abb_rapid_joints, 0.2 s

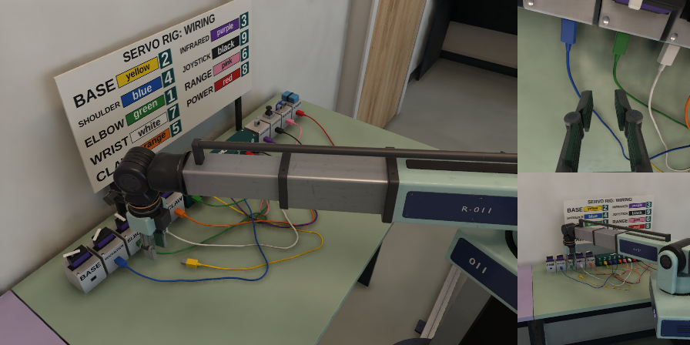R joints 45 85 156 156 0 -85 12, 594 -545 873, 0 0 -100, -84 -54 0, 28. Torso joints 672. Base. Camera 752 72 1608, -44 -62 -65, -82 58 1
MoveAbsJ [45.1,85.4,155.7,155.7,0.2,-85.2,12.0], vmax, fine, tool0;
g_MoveTo 27.9;
Set_torso [671.8];
Set_base [0.0,0.0,0.0];

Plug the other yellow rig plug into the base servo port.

MoveAbsJ [46.2,84.9,131.7,131.6,0.1,-85.0,2.7], vmax, fine, tool0;
Set_base [-0.2,0.0,0.0];
